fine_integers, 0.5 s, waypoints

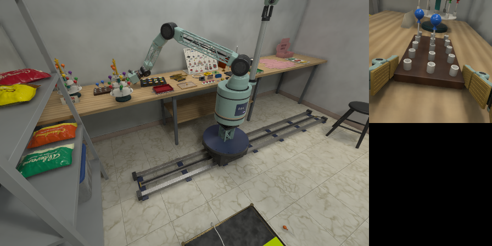R -635 -949 788, -1 -95 -33, -100 1 0, 131. Base. Camera 1023 -957 1419, -74 34 -59, 42 91 -2
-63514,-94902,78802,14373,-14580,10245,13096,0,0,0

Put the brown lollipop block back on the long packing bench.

-63460,-94918,78453,14497,-14719,10203,14624,1,0,0
